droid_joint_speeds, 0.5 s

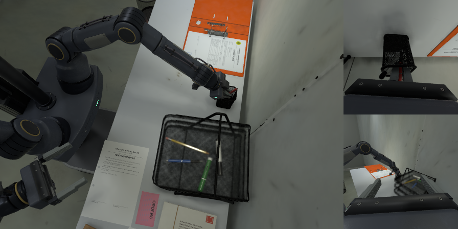R joints 40 -15 -8 131 70 83 40, 337 -242 391, 68 73 -7, 73 -66 18, 110. L joints -6 65 -14 59 -46 24 37, 762 237 86, 61 19 -77, -10 98 16, 9. Torso joints 479. Camera 623 -267 971, -10 36 -93, 97 22 -1

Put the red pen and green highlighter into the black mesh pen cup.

[0.00, 0.00, 0.00, 0.00, 0.00, 0.00, 0.00, 0.00, 0.00, 0.00, -0.01, 0.01, 0.00, -0.01, 0.01, 0.82, 0.000]
